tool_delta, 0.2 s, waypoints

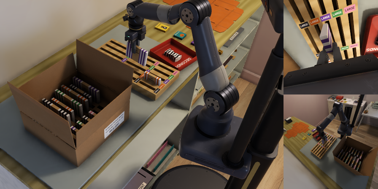R 26 966 1303, 3 100 -2, 59 0 81, 14. Base. Camera 1121, 4 70 71, 100 -6 0

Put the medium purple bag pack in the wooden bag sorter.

R500502515500500500496 B500500500
